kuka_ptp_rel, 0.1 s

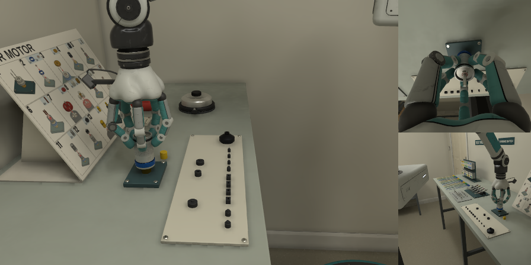R joints -38 60 80 0 40 166, 547 379 935, 0 0 -100, -62 -79 0, 34, tips 0 -25 146, 24 -8 147, 14 21 146, -16 20 146, -24 -9 147. Torso joints 861. Camera 161 889 1212, 42 -82 -39, -90 -44 -3

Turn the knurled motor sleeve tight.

GRIP(38.2)
SET_thumb({thumb_x 0.0, thumb_y -1.5, thumb_z 0.0})
SET_index({index_x 1.0, index_y -0.6, index_z 0.1})
SET_ring({ring_x -0.7, ring_y 1.4, ring_z 0.1})
SET_little({little_x -1.5, little_y -0.6, little_z 0.2})
